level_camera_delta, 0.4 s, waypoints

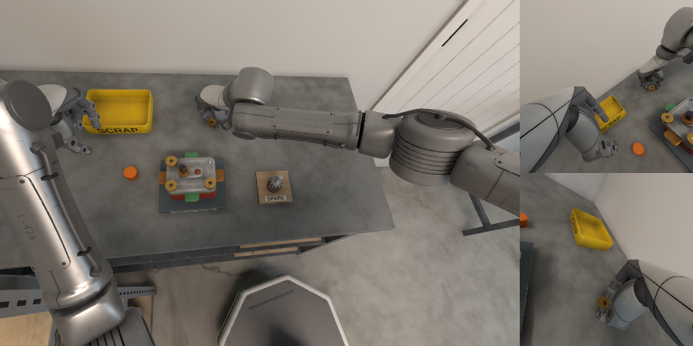R -46 630 430, 0 100 0, -81 0 59, 10, tips 16 32 134, 16 68 135, 7 48 68, -11 47 60. L -254 459 259, 11 99 1, 0 1 -100, 23, tips 14 -23 134, 16 -78 135, 7 -47 80, -11 -44 71. Base. Camera 1506, 14 91 40, 99 -15 0

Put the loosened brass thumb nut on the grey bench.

R499501500500500500501t500499500i500501500m500499500r500500500 L500500500500500500501t500500500i500500500m500500501r500499500 B500500500
